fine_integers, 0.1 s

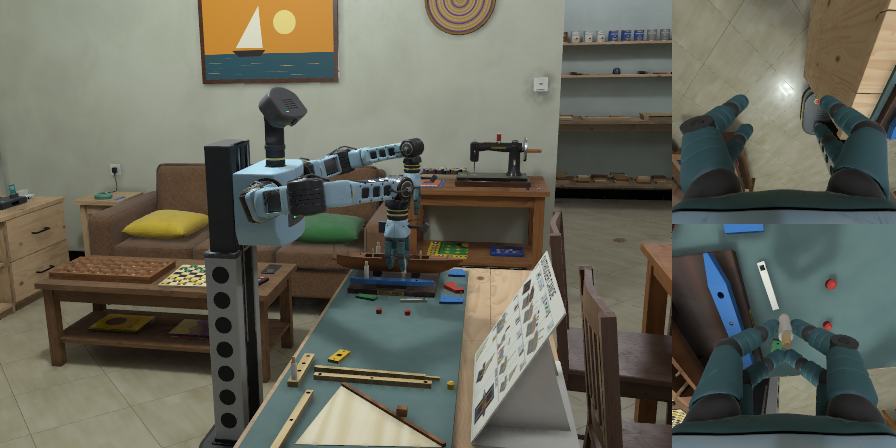R 460 -199 124, 0 -1 -100, -10 -99 1, 8, tips 19 -11 131, 19 13 131, -19 7 128, -19 -6 128. L 440 395 161, 0 0 -100, 1 -100 0, 74, tips 19 45 131, 19 -45 131, -19 -45 131, -19 45 131. Base. Camera 694 -2080 687, -21 95 -23, 98 21 -2
46046,-19942,12440,31270,-1560,-50,788,1855,-1091,13071,1857,1318,13064,-1857,679,12797,-1857,-594,12803,43993,39478,16111,31397,167,40,7364,1876,4490,13080,1857,-4495,13143,-1857,-4483,13118,-1857,4475,13089,0,0,0

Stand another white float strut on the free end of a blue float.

48158,-13022,12492,31376,-469,-6,0,1855,-296,12764,1857,33,12566,-1857,326,12669,-1857,-218,12650,43979,39523,16080,31387,169,37,7437,1875,4539,13159,1857,-4532,13141,-1857,-4545,13114,-1857,4511,13087,2,6,1
